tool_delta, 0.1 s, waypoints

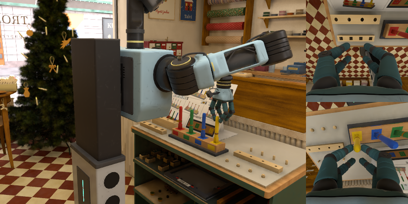R 297 323 1096, 0 100 0, -53 0 85, 14, tips 19 -15 131, 19 16 131, -19 13 131, -19 -12 130. L 19 286 1378, 0 100 -1, 61 -1 -79, 30, tips 18 23 131, 19 -23 131, -19 -23 131, -19 23 131. Base. Camera 481, 0 23 97, 100 -1 0

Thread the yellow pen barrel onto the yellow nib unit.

R501505499499500473510t500494500i500506500m500506500r500493500 L500500500501500500501t500502500i500500500m500500500r500500500 B500500500
